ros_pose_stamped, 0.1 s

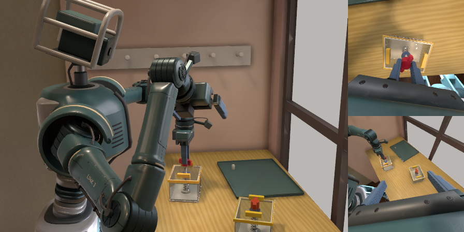R 356 -194 428, 38 70 -61, 91 -40 11, 110. L 340 258 139, 0 -1 -100, -26 -97 1, 25. Base. Camera 270 -1183 684, 2 97 -25, 100 -3 -2
right_pose: {position: {x: 0.3559, y: -0.1939, z: 0.4276}, orientation: {x: -0.737, y: -0.511, z: -0.394, w: 0.198}}
right_gripper: {position: 0.1100}
left_pose: {position: {x: 0.3399, y: 0.2579, z: 0.1389}, orientation: {x: 0.992, y: -0.129, z: 0.001, w: 0.003}}
left_gripper: {position: 0.0246}
base: {forward: 0.0000, left: 0.0000, turn_left: 0.000}

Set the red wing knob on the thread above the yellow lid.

right_pose: {position: {x: 0.3558, y: -0.1938, z: 0.4279}, orientation: {x: -0.737, y: -0.512, z: -0.394, w: 0.198}}
left_pose: {position: {x: 0.3409, y: 0.2567, z: 0.1332}, orientation: {x: 0.998, y: -0.062, z: 0.001, w: 0.002}}
left_gripper: {position: 0.0187}
base: {forward: 0.0001, left: 0.0000, turn_left: 0.000}
